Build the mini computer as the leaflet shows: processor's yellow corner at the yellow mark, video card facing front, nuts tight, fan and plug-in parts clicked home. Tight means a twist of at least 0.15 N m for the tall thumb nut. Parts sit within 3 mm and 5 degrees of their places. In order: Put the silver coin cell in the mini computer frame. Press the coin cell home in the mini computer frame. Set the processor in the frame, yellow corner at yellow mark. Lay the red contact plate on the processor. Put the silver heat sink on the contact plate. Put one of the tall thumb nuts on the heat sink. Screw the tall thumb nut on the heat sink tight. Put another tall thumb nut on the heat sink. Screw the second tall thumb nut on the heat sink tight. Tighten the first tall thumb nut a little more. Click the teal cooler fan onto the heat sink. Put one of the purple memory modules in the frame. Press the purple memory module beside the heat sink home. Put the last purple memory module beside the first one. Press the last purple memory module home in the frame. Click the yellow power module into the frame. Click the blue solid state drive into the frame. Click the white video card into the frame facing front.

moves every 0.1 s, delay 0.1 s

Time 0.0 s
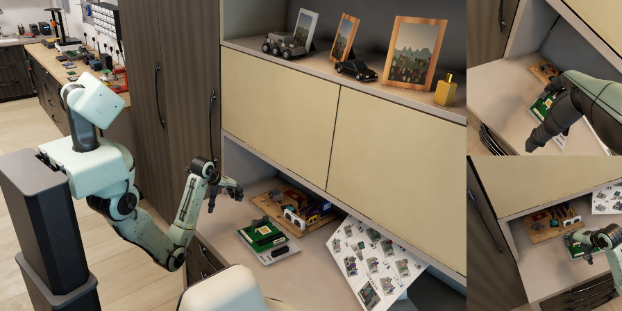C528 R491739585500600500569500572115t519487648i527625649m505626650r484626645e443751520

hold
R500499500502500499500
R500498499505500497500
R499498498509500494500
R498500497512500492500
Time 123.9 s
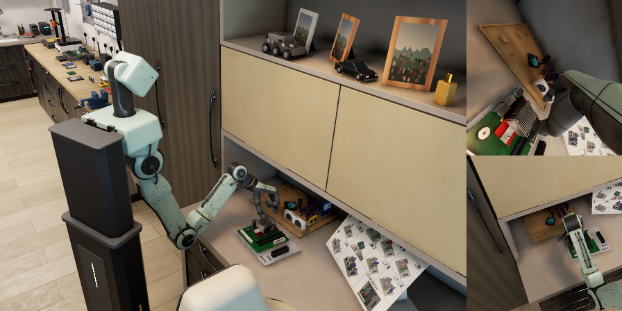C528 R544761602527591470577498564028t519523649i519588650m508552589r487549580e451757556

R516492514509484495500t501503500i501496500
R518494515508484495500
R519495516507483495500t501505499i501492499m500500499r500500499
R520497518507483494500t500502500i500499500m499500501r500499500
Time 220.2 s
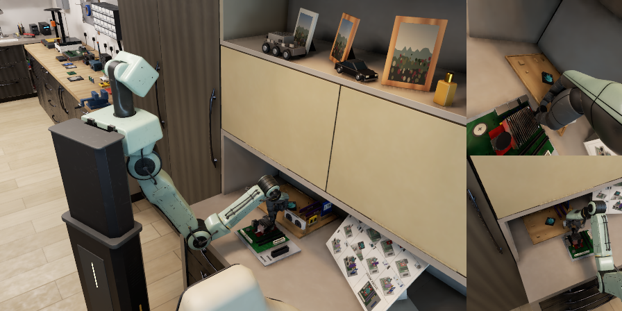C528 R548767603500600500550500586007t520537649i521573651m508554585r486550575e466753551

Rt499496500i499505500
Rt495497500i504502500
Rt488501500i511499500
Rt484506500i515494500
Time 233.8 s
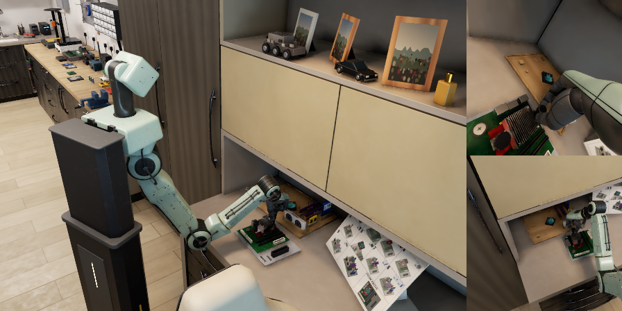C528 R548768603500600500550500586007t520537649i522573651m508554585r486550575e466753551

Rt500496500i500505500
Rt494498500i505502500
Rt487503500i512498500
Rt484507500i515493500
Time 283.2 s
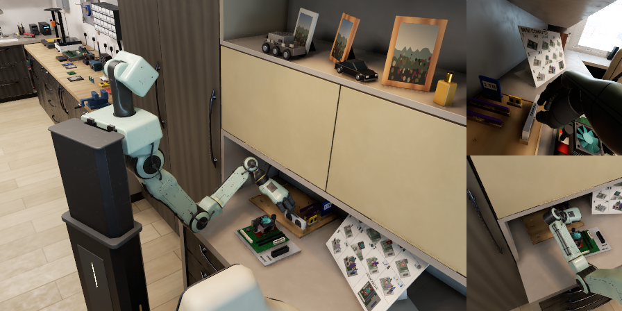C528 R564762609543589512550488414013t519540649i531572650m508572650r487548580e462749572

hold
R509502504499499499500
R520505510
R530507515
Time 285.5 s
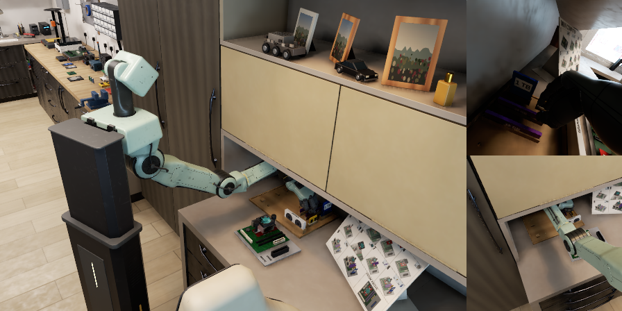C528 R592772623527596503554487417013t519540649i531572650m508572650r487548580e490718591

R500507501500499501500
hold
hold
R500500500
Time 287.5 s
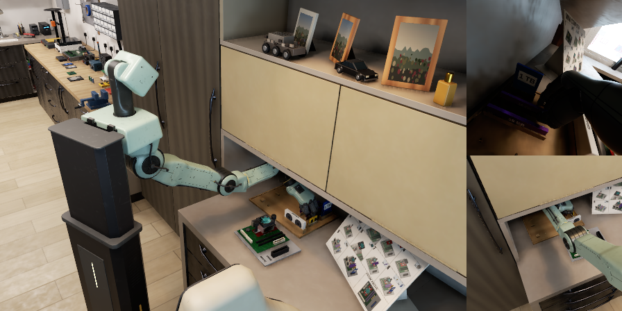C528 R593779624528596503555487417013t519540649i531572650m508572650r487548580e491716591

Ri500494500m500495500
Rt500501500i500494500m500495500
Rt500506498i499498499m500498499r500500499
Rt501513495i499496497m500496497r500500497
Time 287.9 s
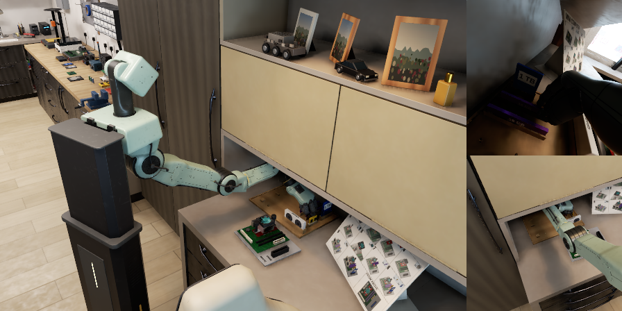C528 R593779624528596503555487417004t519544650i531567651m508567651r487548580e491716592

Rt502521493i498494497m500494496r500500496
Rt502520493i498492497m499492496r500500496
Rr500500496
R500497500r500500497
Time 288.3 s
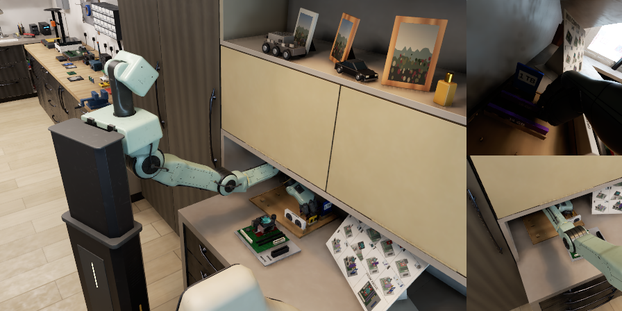C528 R593779624527596503555487417002t519546649i530567650m508567650r487548576e491716592

R500494500r500500497
R500491499r500501497
R500489499
R498486498500500499500r500501497
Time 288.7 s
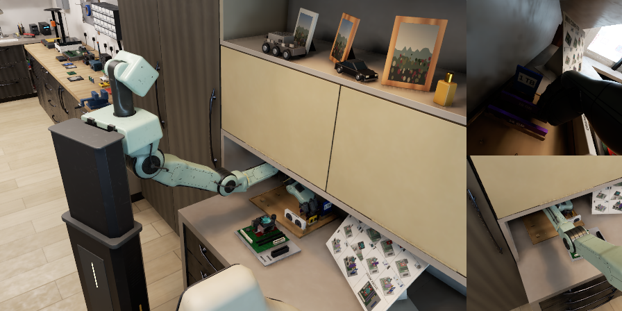C528 R593777624528596504555487417002t519546649i530567650m508567650r487549572e491716591

R494483495501501496500
R490481492501501494500r500501498
R487482489501500492500
R484484485501500492500t502518494r500502498
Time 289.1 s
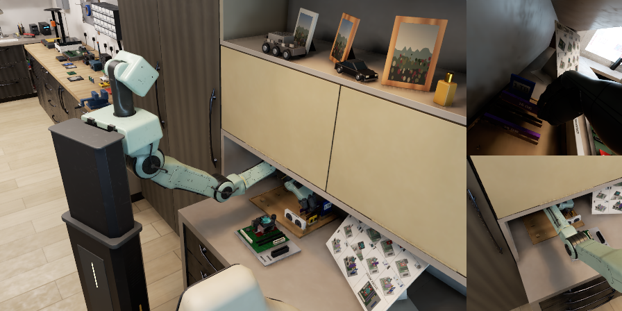C528 R590768622534594505553485417002t519546649i530567650m507567650r487550569e484727587

R482486483501501492500
R480486482502501492500
R476487478502501492500
R472488475502501493500
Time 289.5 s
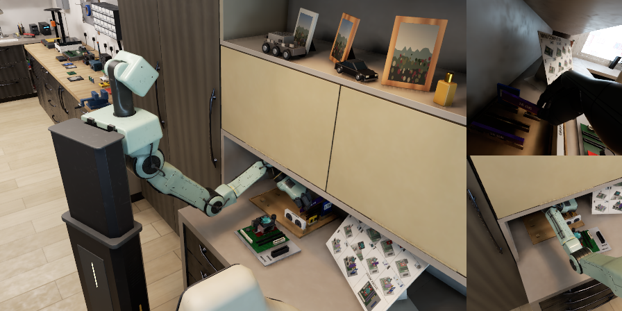C528 R584762615544590506551481416002t519546649i530567650m507567650r487552567e476737581

R468490471502502495500
R464493468501502497500
R462496467501501500500
R461499467501502502500
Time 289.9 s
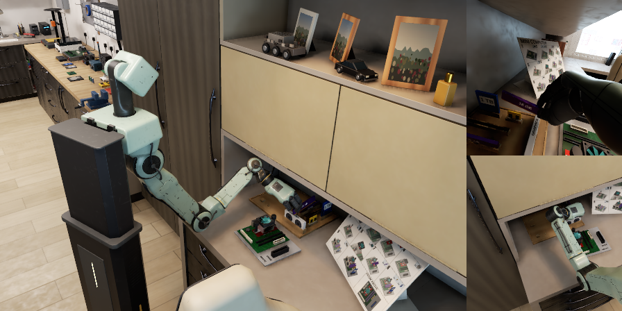C528 R570757603551586508548480415002t519546649i530567650m507567650r487552567e463749570

R461502467500502505500
R461506469499502508500
R461510471499503510500
R461514473498503511500
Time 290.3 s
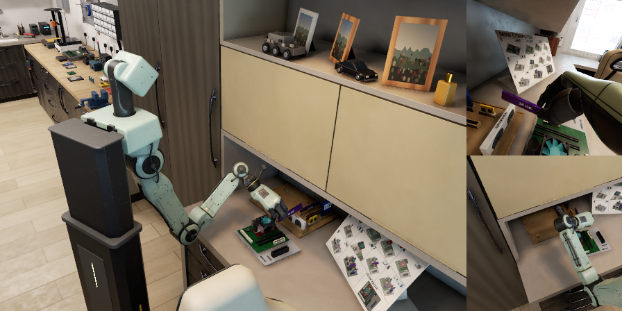C528 R552758589546589508547484413002t519546649i530567650m507567650r487552567e451756560

R463518478497503511500
R467522484496503511500
R477523491496503509500
R488520497497502505500
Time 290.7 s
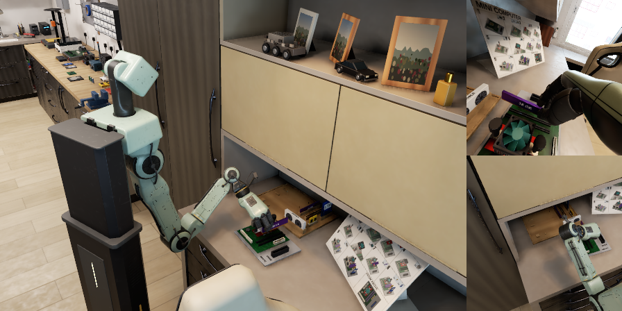C528 R534767578530595503545488412002t519546649i530567650m507567650r487552567e442759553

R496513501
hold
hold
R500500500
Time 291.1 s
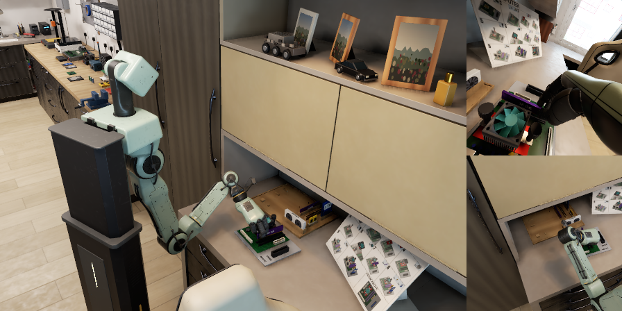C528 R532771578528596500545487411002t519546649i530567650m507567650r487552567e441760552

hold
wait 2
R499504501500498500500
R499509502500496499500
R499509501
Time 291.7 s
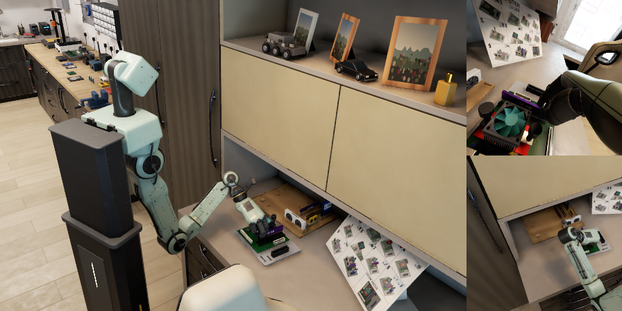C528 R532772578528596501546488412002t519546649i530567650m507567650r487552567e441760552

R500507501
hold
hold
hold
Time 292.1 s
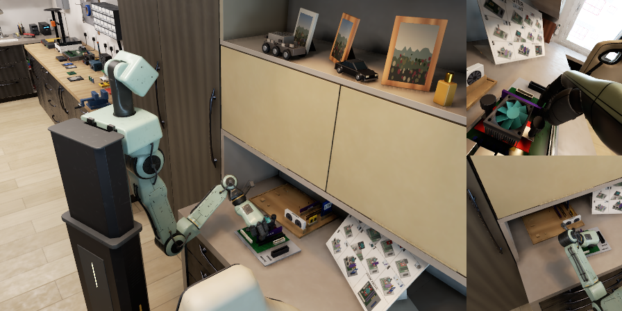C528 R532775579529596501548487413002t519546649i530567650m507567650r487552567e439760550

hold
Rt501509497i500496498m500496498
Rt500501500i500499500m500499500
Rt500499500i500501500m500501500
hold
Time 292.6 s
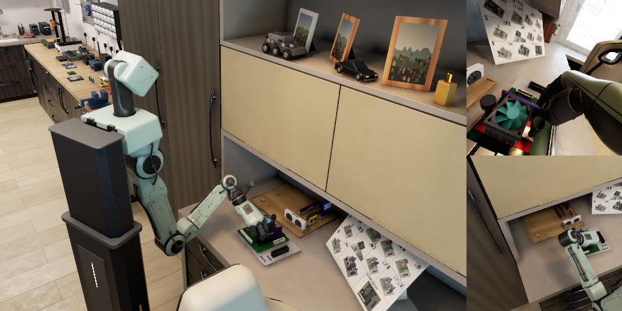C528 R532775579529596501548487413004t519545649i531568650m508568650r487552567e439760550

Rt500500499i500501500m500501500
Rt500499500i500501500m500501500
Rt500496500i499504500m500504500
R500500500
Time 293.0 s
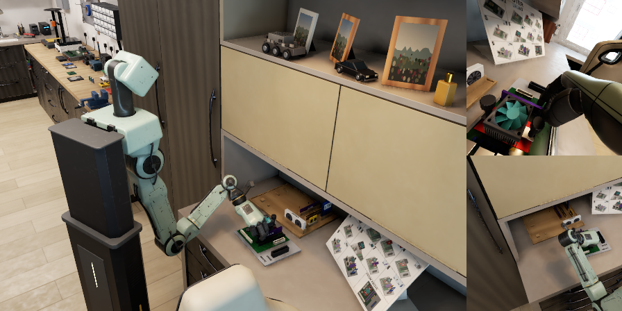C528 R532775579529596502548487413007t519544649i530570650m508570650r487552567e439760550

Rt500495500i500502500m500502500
Rm500499500
R500495501500499500500i500499500
R500485501500498499500t500496501i500499500
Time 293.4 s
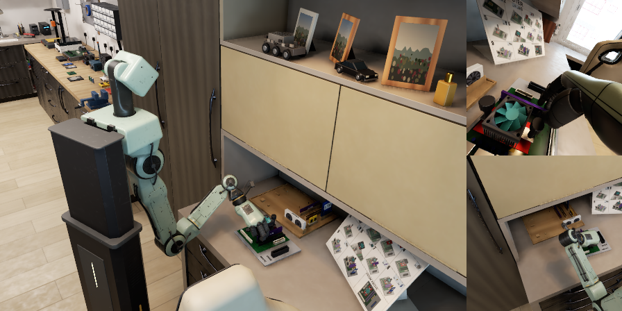C528 R532774578528596502548488413011t518541648i530572650m508571650r487552567e439760550

R501479501499494499500
R502482500498488499500t501499500r500499503
R503487499498483498500t501501500r500498506
R503490499498482498500m500501500r500499506
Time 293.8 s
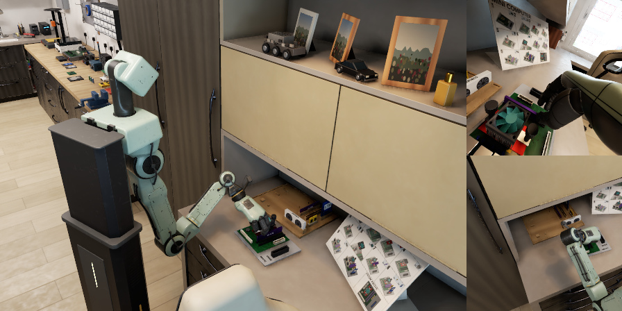C528 R533767579529595504559485420013t519539649i530571650m508571650r487551569e439760550

R504491500498482498500i501500500r500499507
R504493500498481498500t500501500r500499506
R504494500498481497500r500498505
R504494500498482497500r500499503
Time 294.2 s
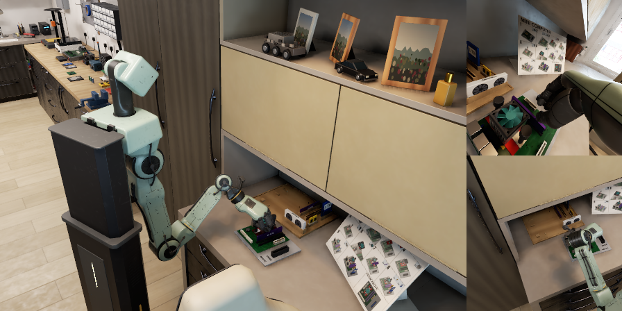C528 R535764579530595510578481441012t519540649i531571650m508572650r487549577e434761545

R504495501498482497500
R504496502497481498500
R504496501497482498500
R504497501497482497500
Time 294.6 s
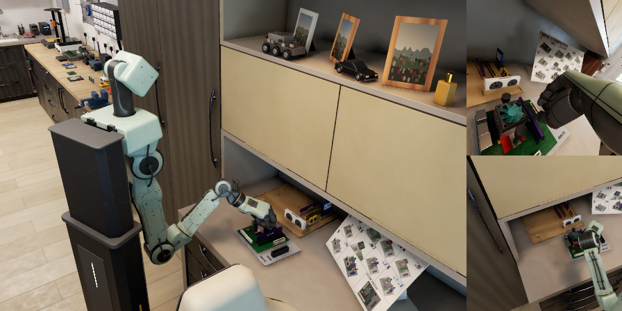C528 R537761580529595514592476469012t519540649i531571650m508572650r487549579e429762540

R504497502497482497500
R504498502497482497500
R504499501497482497500
R504499501497482498500
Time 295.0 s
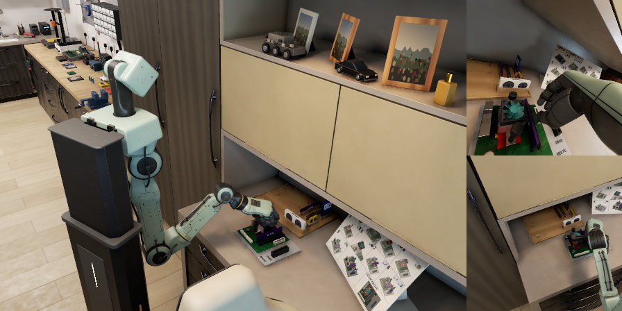C528 R538760581529594517596472494012t519540649i531571650m508572650r487549579e427762539

R505499502497481498500
R505500503497481497500
R504502502497482497500
R503502502497482498500
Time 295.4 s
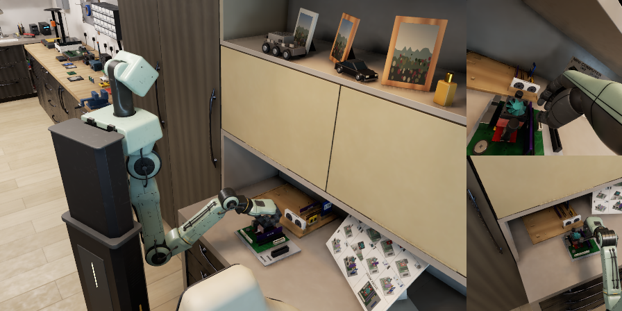C528 R540760582527594520592469522012t519540649i531571650m508572650r487549579e428762539

R503502502498484498500
R503504501498487498500
R502504500499491499500
hold
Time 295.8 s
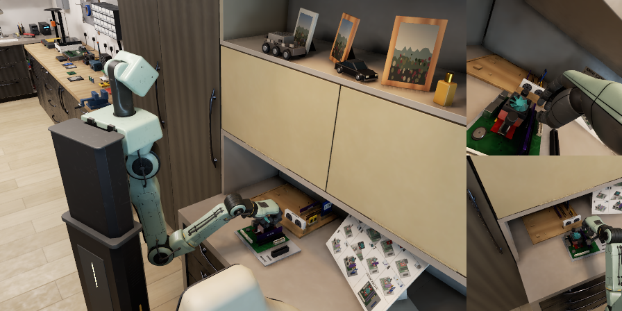C528 R542762583525594523584467543012t519540649i531571650m508572650r487549579e431762539

hold
hold
Rt505502500i500506501m501501500
Rt532514496i503530502m501514505r500499508
Rt554535481i504565491m501555505r498510540
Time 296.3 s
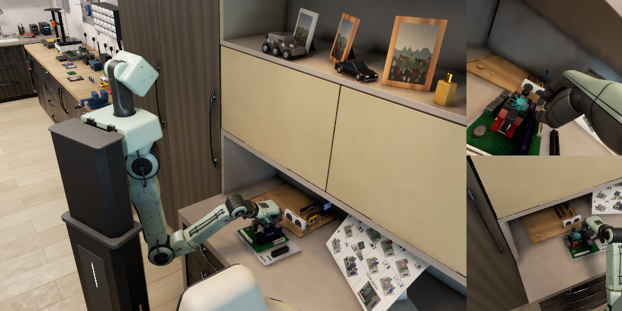C528 R542762583524594523583467545014t523542649i531576651m508573650r487548580e432762539

Rt553553463i503582473m499588488r494559563
Rt524562451i500562470m497584472r491612535
Rt496550458i499529480r493611493
Rt490527477i499509492r497565472
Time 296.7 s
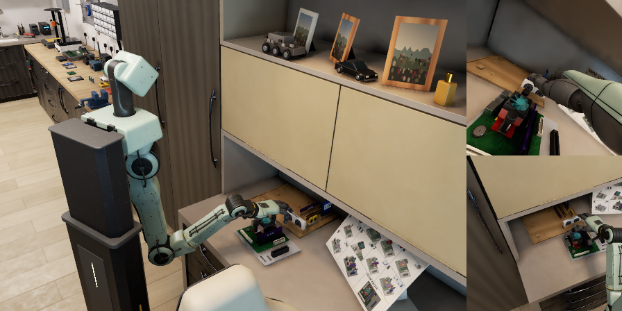C528 R542762583524594523583467545042t585605604i534663626m507668636r479634642e432762539

Rt494507494i498498502m499503498
Rt499491507i493476518m499479513r500495504
Rt492475515i488438531m499416518r503448525
Rt479460514i492407522m501384478r507395506
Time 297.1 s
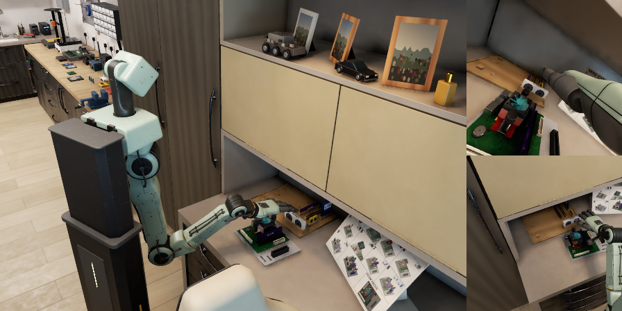C528 R542762582524594523583467545012t572610600i526639642m505643647r478655632e432762539

Rt464451501i497422508m503409446r508395459
Rt466458492i501458497m502462448r506436441
Rt478474492i500489498
Rt490489496m500500492r501497488
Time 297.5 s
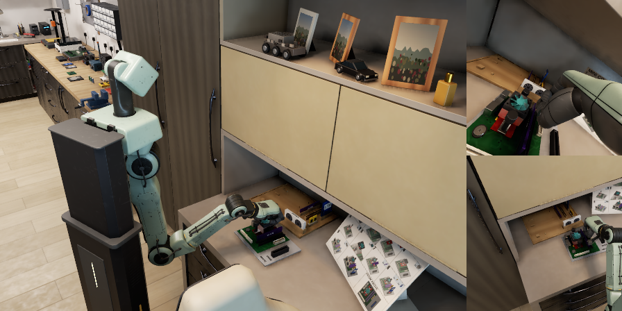C528 R542762582524594523583467545000t533557600i523565651m508552593r487548587e432762539

Rt497498498m500500497r500500493
R500504500t498498499i500497499
R500511500t498498498i500496499
R500515500t497498498i501494498
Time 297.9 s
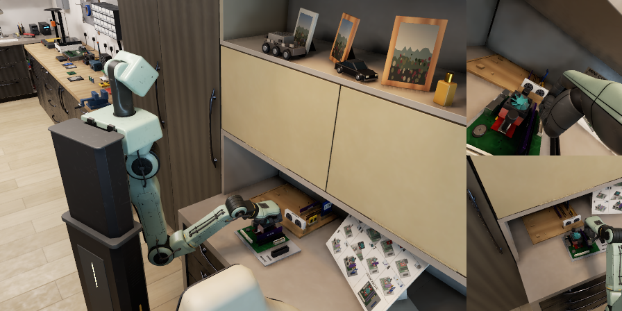C528 R542764583524594523583467545000t529554598i522562650m508552590r487548580e431762539

R500515500
R499511500
R500505500i500499500
Ri500499500
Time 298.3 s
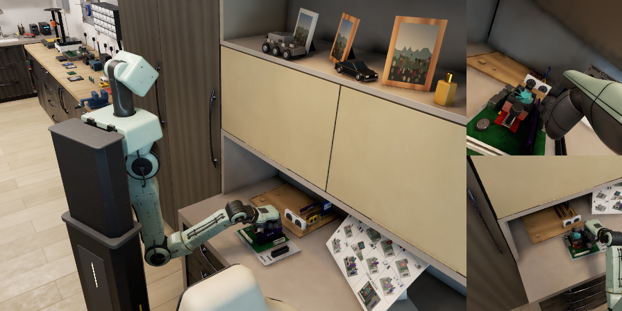C528 R542769583524594523583467545000t527553596i523558649m508552590r487548580e428762538

R500500500i499500500
Ri499500500
Ri500501500
Ri500501500
Ri500501500
